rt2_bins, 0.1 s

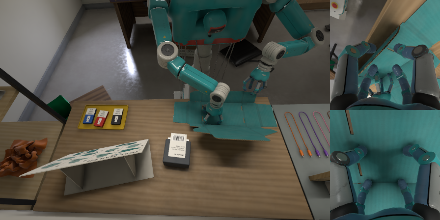R 504 -15 15, 0 1 -100, 75 66 0, 79, tips 0 -47 123, 47 0 124, 0 46 123, -47 0 123. L 388 201 86, 27 -18 -94, 25 96 -12, 45, tips 0 29 124, 29 0 123, 0 -29 123, -29 0 123. Base. Camera 935 -213 810, -52 -6 -85, 0 100 -7

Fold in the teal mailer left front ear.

0 128 128 128 128 128 128 99 128 128 128 128 128 128 128 129 128 128 128 128 133 133 120 125 131 133 164 128 128 128 128 128 128 128 128 128 128 128 128 128 128 128
